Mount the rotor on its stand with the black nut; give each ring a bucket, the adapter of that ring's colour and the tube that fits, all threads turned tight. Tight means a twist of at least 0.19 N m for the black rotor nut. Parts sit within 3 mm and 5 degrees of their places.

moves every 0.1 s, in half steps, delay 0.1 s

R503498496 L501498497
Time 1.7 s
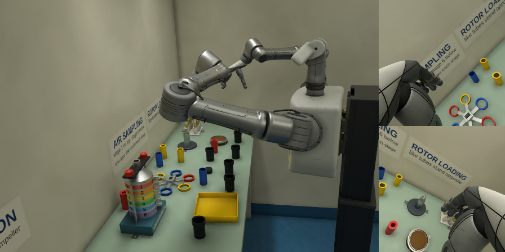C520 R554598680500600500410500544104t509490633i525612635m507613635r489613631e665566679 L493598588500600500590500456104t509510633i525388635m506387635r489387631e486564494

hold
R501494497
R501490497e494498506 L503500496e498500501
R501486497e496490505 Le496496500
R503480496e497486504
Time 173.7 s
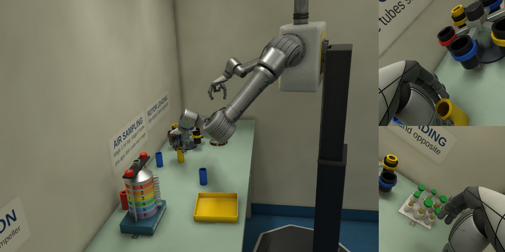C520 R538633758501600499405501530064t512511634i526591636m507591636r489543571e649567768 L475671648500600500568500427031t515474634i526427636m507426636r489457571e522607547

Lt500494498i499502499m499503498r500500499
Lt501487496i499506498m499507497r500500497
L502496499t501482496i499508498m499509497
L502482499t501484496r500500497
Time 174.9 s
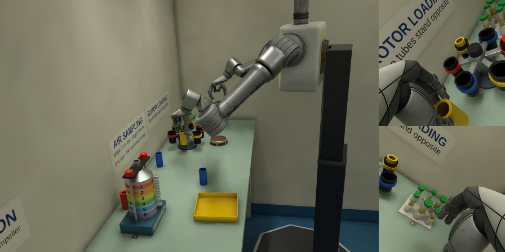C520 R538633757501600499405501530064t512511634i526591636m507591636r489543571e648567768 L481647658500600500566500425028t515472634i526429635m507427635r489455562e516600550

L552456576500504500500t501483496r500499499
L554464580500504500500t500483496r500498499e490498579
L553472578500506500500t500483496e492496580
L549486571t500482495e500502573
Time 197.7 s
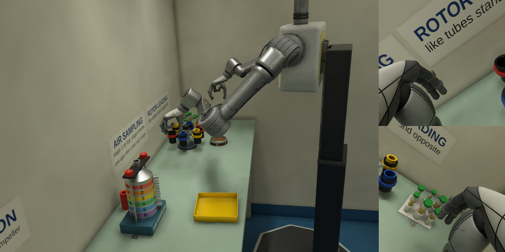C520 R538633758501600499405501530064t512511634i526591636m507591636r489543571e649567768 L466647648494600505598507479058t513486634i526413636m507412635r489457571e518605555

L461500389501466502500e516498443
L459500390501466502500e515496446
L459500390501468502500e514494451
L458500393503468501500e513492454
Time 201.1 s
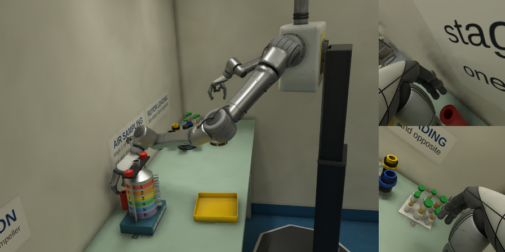C520 R538633757501600499405501530064t512511634i526591636m507591636r489543571e648567768 L418665545486599500556508582058t513486634i526413636m507412635r489457571e522601534

L503530498t501492500i500508500m500508500
L502518499t502489500i500510500m500510500
L502508499t502489500i500511500m500511500
Lt502490500i500506500m500507500
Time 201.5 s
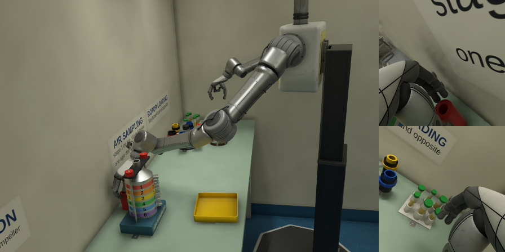C520 R538633757501600499405501530064t512511634i526591636m507591636r489543571e648567768 L418671545486599500556508582039t514477634i526422636m507421635r489457571e522602536

Lt501497500i500506500m500505500
L502498499i500502499m500502499
Lt500492498i499506499m500505498r500500498
L503496501t501483495i499507498m500507497r500500497
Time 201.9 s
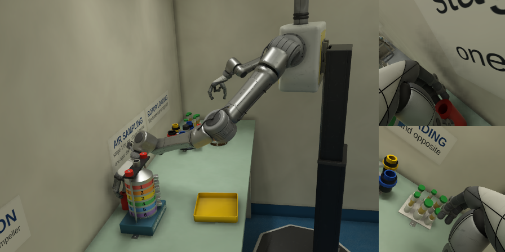C520 R538633757501600499405501530064t512511634i526591636m507591636r489543571e649567768 L418671545486599500556508582031t514474635i526427635m507426635r489457571e522603537

L503480501t502481495i499508498m500508497r500500497
L503460501t502481495i499510498m499510497r500500497
L505436504500508500500t501482495r500500497
L509418511500516500500t501482495r500500497e502472455
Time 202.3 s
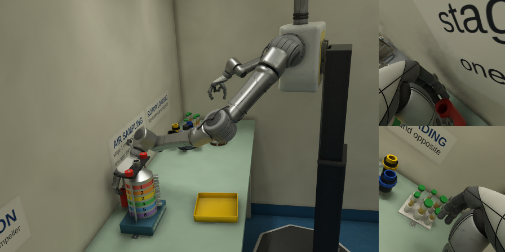C520 R538633757501600499405501530064t512511634i526591636m507591636r489543571e648567768 L418666545486599500556508582028t515472634i526428636m507427635r489457567e522602535

L517410530500526500500t501482495m500509497r500500497e503468448
L526412550500532500500t501481495r500499497
L534432573502534499500t501481495r500499497
L540450588502534499500t501481495
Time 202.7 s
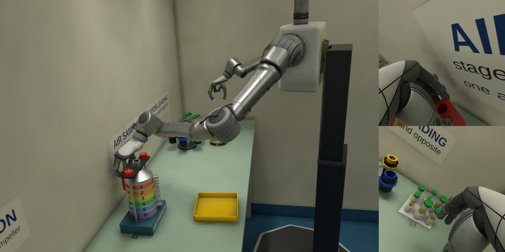C520 R538633757501600499405501530064t512511634i526591636m507591636r489543571e649567768 L422649553485599503571509570028t515472634i526428636m506427635r489456563e524597524

L543472597499534498500t501481495r500499498e501500497
L545484601499536498500t501481495e498502505
L546492603502536499500t501481495r500499499e499508510
L546494603502536499500t501481495r500498499e497510515
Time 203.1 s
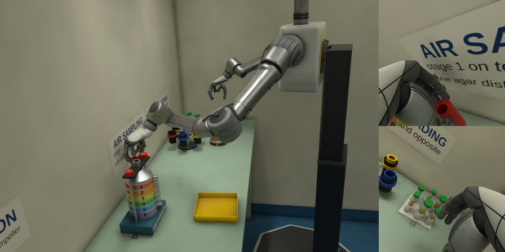C520 R538633757501600499405501530064t512511634i526591636m507591636r489543571e648567768 L430644573487599506586508551028t515472634i526428636m507427635r489455561e525596522

L545494601502534499500t501481495e493510520
L543492602502534499500t501481495e491508525
L542494603502534499500t501481495e489508529
L540492604502536499500t501481495e486508533
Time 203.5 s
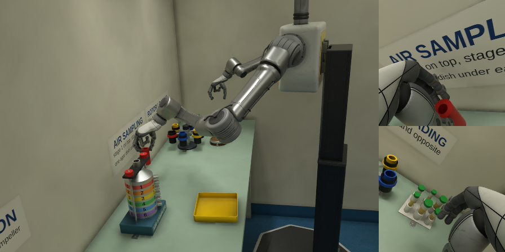C520 R538633757501600499405501530064t512511634i526591636m507591636r489543571e648567768 L439643594489599509595508529028t515472634i526428636m507427635r489453560e525598525

L537492603502536499500t501481495e482506538
L536492604502534499500t501481495e481506543
L533494603500534500500t501481495e479504548
L532494606500534500500t501481495e478502551
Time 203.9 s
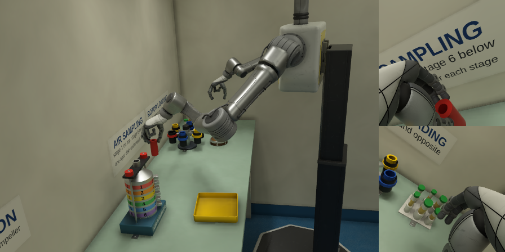C520 R538633757501600499405501530064t512511634i526591636m507591636r489543571e648567768 L447642616492599511600508504028t515472634i526428636m507427635r489453560e522600532

L529492605502534499500t501481495e478500554
L528492606502534499500t501481495e477498557
L525492605503534501500t501481495e476496559
L524492604503534501500t501481495
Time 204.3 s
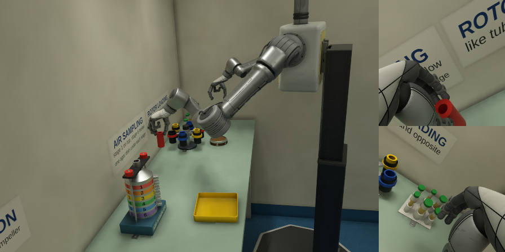C520 R538633758501600499405501530064t512511634i526591636m507591636r489543571e648567768 L453641639495599513598508480028t515472634i526428636m507427635r489453560e517600544

L522492605500534500500t501481495i498510497
L520492606500534500500t501481495
L519490607502534499500t501481495
L518492605503534501500t501481495i499509497e476478576
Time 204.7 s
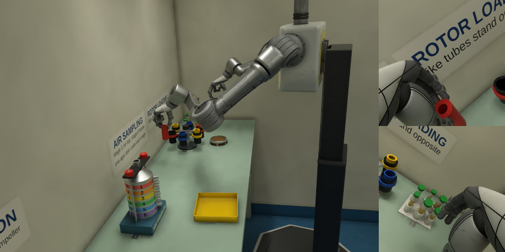C520 R538633758501600499405501530064t512511634i526591636m507591636r489543571e649567768 L457640661498599513590507456028t515472634i526428636m507427635r489453560e512598557

L516492606503534501500t501481495
L517494603502534499500t501481495
L516498594502528499500t501481495
L515502579503520501500t501481495
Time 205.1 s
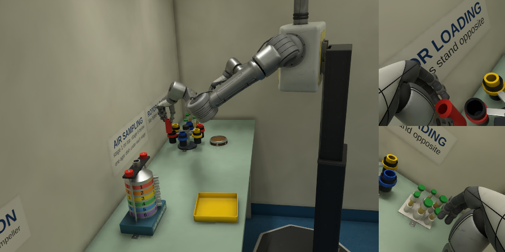C520 R538633758501600499405501530064t512511634i526591636m507591636r489543571e649567768 L460639684502599514577507436028t515472634i526428635m507427635r489453560e508594573

L510510554501512502500t501481495
L506512531t500481495
L502508512t500481495
Lt500481495
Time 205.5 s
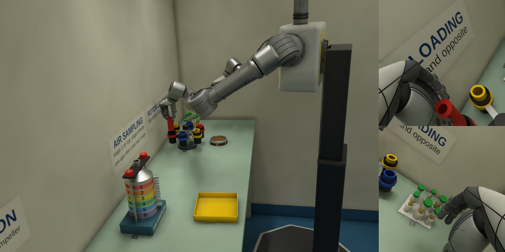C520 R538633758501600499405501530064t512511634i526591636m507591636r489543571e649567768 L462641695503599513571507430028t515472634i526428635m507427635r489453560e509592585

Lt500481495
Lt500481495
Lt500481495
Lt500481495
L502496495t500481495
Lt500481495
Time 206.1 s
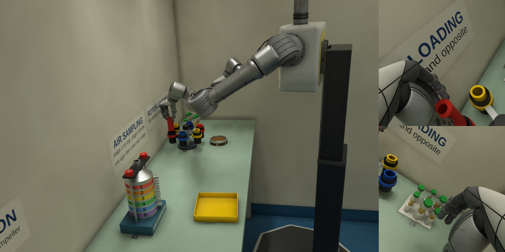C520 R538633758501600499405501530064t512511634i526591636m507591636r489543571e649567768 L462642695503599514572508431028t515472634i526428635m507427635r489453560e509593586

Lt500481495
Lt500481495
Lt500481495
Lt500481495
L503498496t500481495
L506500494t500481495
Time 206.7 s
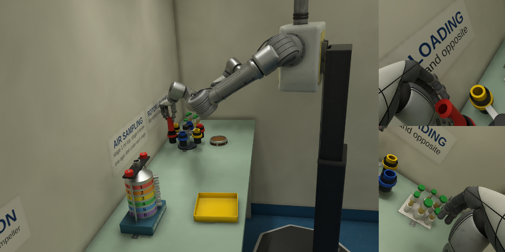C520 R538633758501600499405501530064t512511634i526591636m507591636r489543571e649567768 L462641694503599514572508431028t515472634i526428635m507427635r489453560e509593585

L506502494t500481495
L504504495t500481495
L503506496t500481495
L501510497t500481495
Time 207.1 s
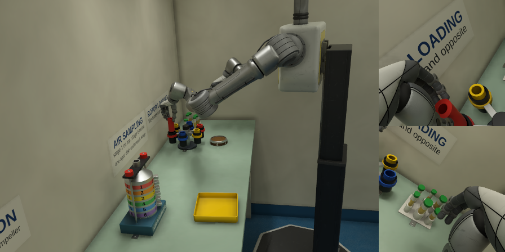C520 R538633758501600499405501530064t512511634i526591636m507591636r489543571e649567768 L463642694503599514572508431028t515472634i526428635m507427635r489453560e509593585

L501516497t500481495
L501524497t500481495
L503532498t500481495
L503538496t500481495
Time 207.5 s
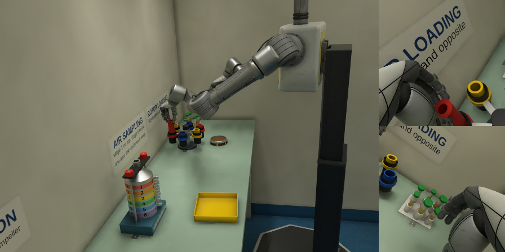C520 R538633758501600499405501530064t512511634i526591636m507591636r489543571e649567768 L463646694503599514572508431028t515472634i526428635m507427635r489453560e510595585

L501540497t500481495
L501540497t500481495
L502536499t500481495e509506516
L501530497t500481495
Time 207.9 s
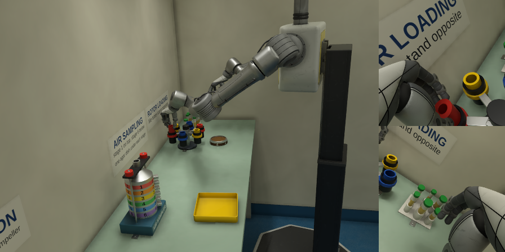C520 R538633758501600499405501530064t512511634i526591636m507591636r489543571e649567768 L463655694503599514572508431028t515472634i526428635m507427635r489453560e513598587

L501520497t500481495
Lt500481495
Lt500482495
Lt500482495
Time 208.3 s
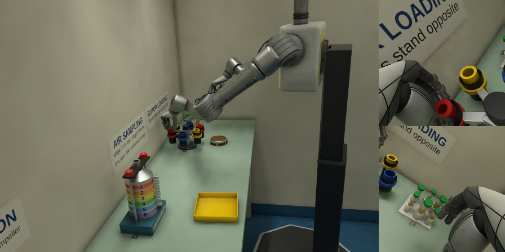C520 R538633758501600499405501530064t512511634i526591636m507591636r489543571e649567768 L463659694503599514572508431028t515472634i526428635m507427635r489453560e514599588

Lt499482495
R493502495500502500500t501503500i500497500m500496500 Lt500491498i499505499m500504499
R477508492t501507500i500494500m500495500 Lt500500501i500501500m500501500
R459516489500504500500t501505500i500491500m500495500 L503498496500500500500t500501500i500499500m500499500
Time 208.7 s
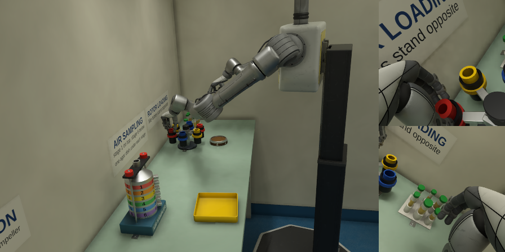C520 R537633757501600499405501531061t512512634i526589636m507589636r489543571e648568768 L463659694503599514572508431029t515473634i526428635m507427635r489453560e514599588

R438522484501508502500t501504500i500495500m500495500 L501496497
R420530481503510501500t501504500i500495500m500495500e418550480 L503486496t500501500i500499500m500499500
R409536478502510499500m500496500 L502470495t500501500i500499500m500499500
R405538478501510502500t500499500i500499500m500499500 L502458476500500500500t499504500i500495500m500495500
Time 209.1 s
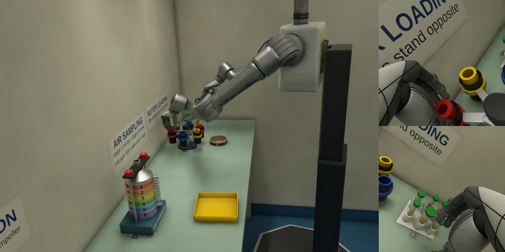C520 R523639755501600499407501536048t513518634i526582636m507582636r489543571e636576765 L463657694503599514572508431033t514475634i526426635m507425636r489453560e514599588

R406540475501510502500t500504499i499497499m500497499r500500499 L505454444498500501500t499507500i500491500m500492500r500502505
R413540476501510502500t500501500i500500499m500499500r499500500 L510458416496500500500m500493500
R424536479503508501500t500502500i500499500m500498500r500500499 L509462398496498500500r500501506
R443536484503506501500t500506500i500497500m500497500r500500499 L510468391493498499500i499498500m500498500r500501506
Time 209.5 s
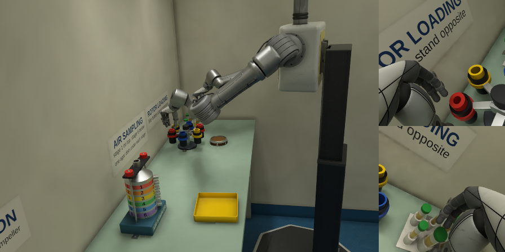C520 R504648751501600499409502542043t514521634i525579635m507580635r489543571e617586757 L464649683502599512572507431047t513481634i526418636m507417636r489455565e511597577

R465528490t500501500i500501500m500501500r501500500 L511470388493498499500r500501505e489478403
R484518495m500501500r500500501 L512472390493498499500r500502504
Rm500502500 L512472390493498499500r500501502
R502502499 L512472390493500499500
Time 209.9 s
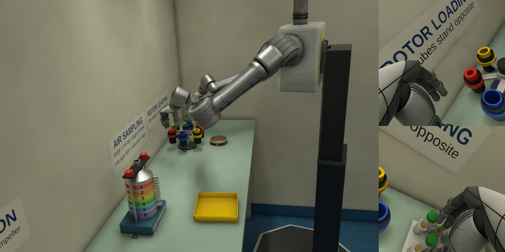C520 R497654749501600499410501544042t514522634i526580635m507580635r489543571e608590751 L465643660501600508573505432049t513482634i525417635m507416636r489457571e510594555

Rt500499500 L511472388493500499500
R502498499 L509474389493498499500
L509474389493498499500e512452411
L509474394
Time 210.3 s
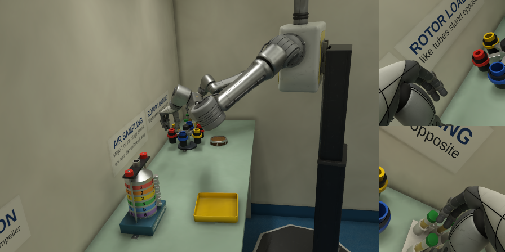C520 R497654749501600500410501544043t514521634i526581635m507580635r489543571e608591751 L467638637500600504574502433049t513482634i525417635m507416636r489457571e512588535

L509476406495500498500
L506480425496500500500
L505486447
L504492470
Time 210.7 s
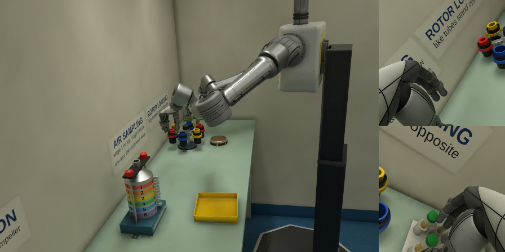C520 R497654749501600500410501544043t514521634i526581635m507580635r489543571e608591751 L468633619500600501574501433049t513482634i525417635m507416636r489457571e516579519

L505496488
hold
hold
hold
hold
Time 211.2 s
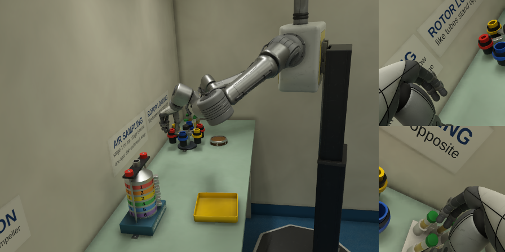C520 R497654749501600500410501544043t514521634i526581635m507580635r489543571e608591751 L469633617500600501574500433049t513482634i525417635m507416636r489457571e518577515

hold
R503498501 L503498501
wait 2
R504498500
hold
R504506500t500503500i500498500m500497500
R504520500501502502500t501506500i500494500m500493500
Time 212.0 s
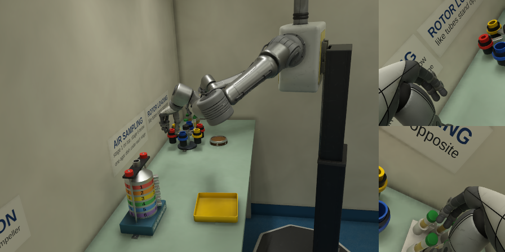C520 R497654749501600500410501544043t514521634i526581635m507580635r489543571e608591751 L469633617500600501574500433049t513482634i525417635m507416636r489457571e517577515

R504528500t501509500i500491500m500490500
R503526498t502510500i500489500m500489500
R503516501t501509500i500489500m500489500
Rt501508500i500494500m500495500
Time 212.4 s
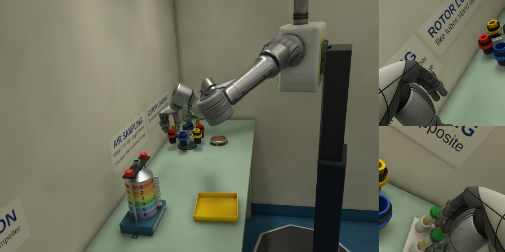C520 R497659749500600500411500545022t515531634i526570635m507569635r489543571e608593749 L469633617500600501574500433049t513482634i525417635m507416636r489457571e517577515

Rt500502500i500496500m500496500
Ri499499499m500498499
Rt500508497i499495498m500495497r500500497
Rt501516494i499493497m500493496
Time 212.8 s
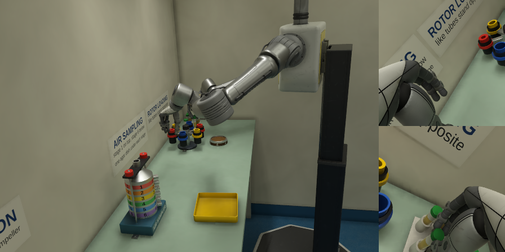C520 R497659749500600500411500545017t516533634i526566635m507565635r489543571e608594749 L469633617500600501574500433049t513482634i525417635m507416636r489457571e517577515

R502490499t501517494r500500497
R502474499t501517495i499491498m499492497r500500497e496484509
R503450501t501515495i498491498r500500497e496472518
R503430501t501515495r500500497e498464522
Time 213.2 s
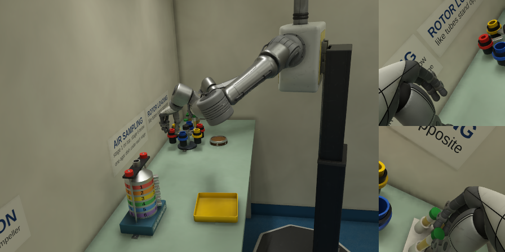C520 R497656749500600500411500545014t516535633i526566635m507564635r489544567e608593750 L469633617500600501574500433049t513482634i525417635m507416636r489457571e517577515

R503414494t501515495i498491497r500501497
R506404485t501515495r500501497
R509412463t501515495m500493497r500501497
R511428434500498500500t501516495r500501497
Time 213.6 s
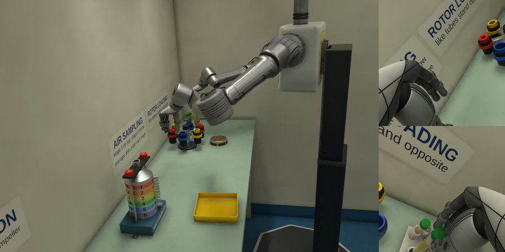C520 R498639747499600500411499545013t516535633i526566635m506563635r489544563e609585755 L469633617500600501574500433049t513482634i525417635m507416636r489457571e517577515

R516446411t501516495e485492497
R519456402499498498500t501516495r500501499e477498492
R519460400499498498500t501516495r500501499e472504486
R520466397t500516495e469510481
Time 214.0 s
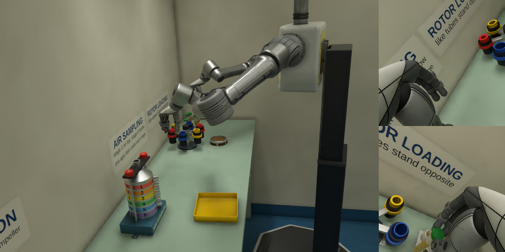C520 R501628730499600500410499544013t516535633i526566635m506563635r489546561e607583755 L469633617500600501574500433049t513482634i525417635m507416636r489457571e517577515

R519476402t500516495m500494498e467512477
R515494413499498498500t500516495
R511508434t500516495
R508520461t500515495m500493497
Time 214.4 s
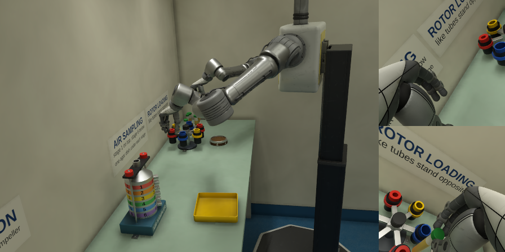C520 R504625711500600500410500543014t516535633i526566635m507563635r489546560e601586751 L469633617500600501574500433049t513482634i525417635m507416636r489457571e517577515

R505520484t500515495
Rt500515495
Rt500516495
Rt500516495
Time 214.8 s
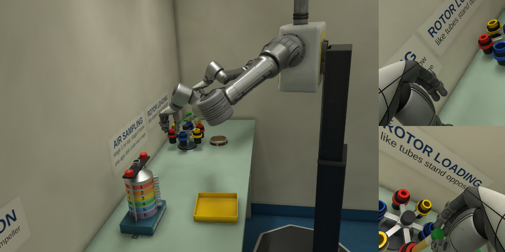C520 R504628707500600500410500543014t516535633i526566635m507563635r489546560e600589748 L469633617500600501574500433049t513482634i525417635m507416636r489457571e517577515

R504498500t500515495
R503500501t500515495
R498502505t500515495
R497502506t500515495
R500502504t500515495
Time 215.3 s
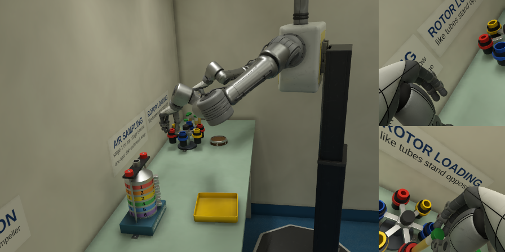C520 R504628708500600500410500543014t516535633i526566635m507563635r489546560e600589748 L469633617500600501574500433049t513482634i525417635m507416636r489457571e517577515

R503506501t500515495
R504512500t500515495
R504518500t500515495
R504528500t500515495
